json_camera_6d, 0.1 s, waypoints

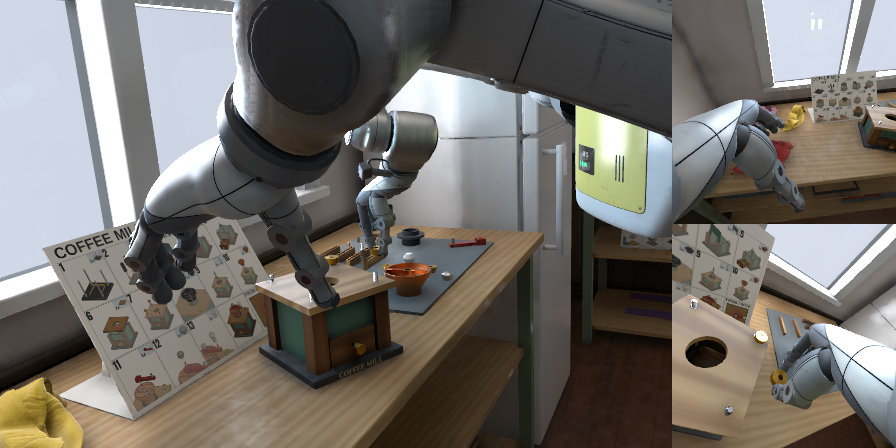R 76 41 1098, 8 97 23, -44 -18 88, 10, tips 15 32 134, 17 67 135, 7 48 68, -11 46 60. L -64 38 445, 15 71 68, 95 9 -31, 104, tips 9 10 133, 25 -112 135, 6 -113 135, -11 -113 131. Base. Camera 473, -8 -97 -23
{"right": {"position": [0.076, 0.041, 1.098], "rotation": [-0.896, 0.176, -0.408, -0.437, -0.176, 0.882], "gripper": 0.010, "thumb": [0.015, 0.032, 0.134], "index": [0.017, 0.067, 0.135], "middle": [0.007, 0.048, 0.068], "ring": [-0.011, 0.046, 0.060]}, "left": {"position": [-0.064, 0.038, 0.445], "rotation": [0.281, -0.695, 0.662, 0.947, 0.091, -0.307], "gripper": 0.104, "thumb": [0.009, 0.010, 0.133], "index": [0.025, -0.112, 0.135], "middle": [0.006, -0.113, 0.135], "ring": [-0.011, -0.113, 0.131]}, "base": [0.000, 0.000, 0.000]}

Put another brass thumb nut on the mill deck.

{"right": {"position": [0.068, 0.042, 1.046], "rotation": [-0.805, 0.197, -0.560, -0.588, -0.140, 0.797], "gripper": 0.000, "thumb": [0.017, 0.045, 0.130], "index": [0.018, 0.055, 0.131], "middle": [0.007, 0.048, 0.068], "ring": [-0.011, 0.046, 0.060]}, "left": {"position": [-0.064, 0.037, 0.446], "rotation": [0.281, -0.695, 0.662, 0.948, 0.092, -0.306], "gripper": 0.104, "thumb": [0.009, 0.010, 0.133], "index": [0.025, -0.112, 0.135], "middle": [0.007, -0.113, 0.135], "ring": [-0.011, -0.113, 0.131]}, "base": [0.000, 0.000, 0.000]}
